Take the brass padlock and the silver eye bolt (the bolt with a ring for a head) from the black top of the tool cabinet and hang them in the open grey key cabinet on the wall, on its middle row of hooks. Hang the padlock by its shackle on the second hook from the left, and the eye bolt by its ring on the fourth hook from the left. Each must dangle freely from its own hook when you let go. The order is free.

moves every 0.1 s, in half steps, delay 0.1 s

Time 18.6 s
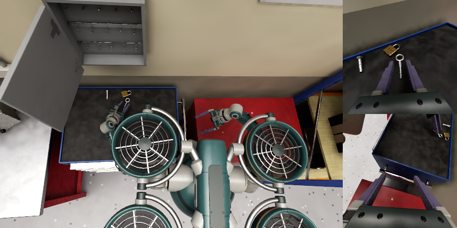C571 R571761317443582493474491596080e644734290 L466791359528557577594500466034e477759265

hold
hold
L500502500500500500466
hold
hold
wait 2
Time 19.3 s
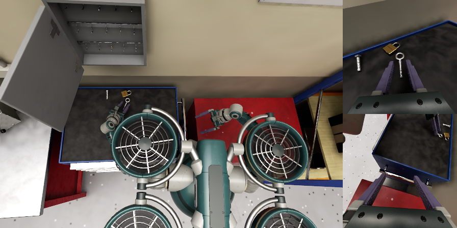C571 R571761317443582493474491596080e644734290 L466791359528557577594500466028e478759265

hold
hold
hold
hold
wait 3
L500486500
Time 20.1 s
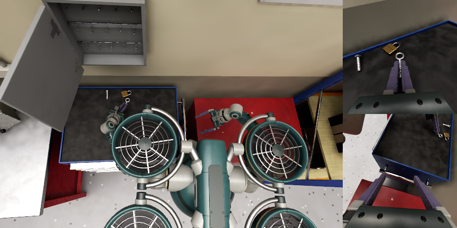C571 R571761317443582493474491596080e644734290 L466791359528557577594500466007e478759265

L502464499504500500500
L502434499512498497500
L503414498520496494500
L507394496531494492500
L511382495537492491500
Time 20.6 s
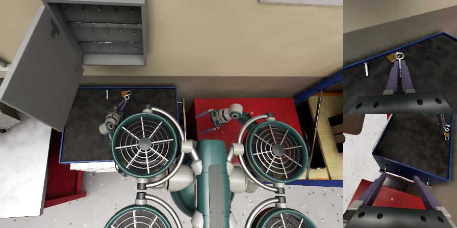C571 R571761317443582493474491596080e644734290 L466774358527545585595501469007e477760260

L513376494538492490500
L513374494540492489500
L516372495541492490500
L517374496541492490500
L516372499541492490500
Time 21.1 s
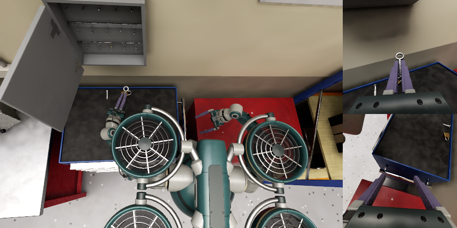C571 R571761317443582493474491596080e644734290 L470742357522512597597503477007e482763258

L515372502543492489500
L515374505541490490500
L514374507540492489500
L513374513540492489500
L512376519541492490500
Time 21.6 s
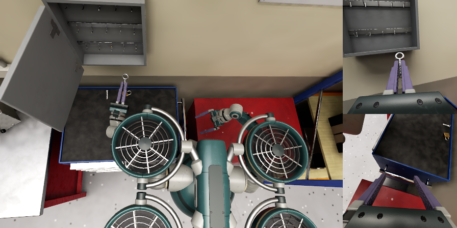C571 R571761317443582493474491596080e644734290 L474709358514475596599500485007e488764269

L508378521540490491500
L505382523537490491500
L502396522534492490500
L501414521529494493500
L500440514521496496500
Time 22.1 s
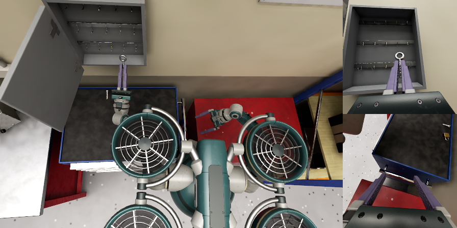C571 R571761317443582493474491596080e644734290 L475681364505445584600496492007e494756286

L498460508512498497500
L500482504506498498500
hold
L500500500
hold
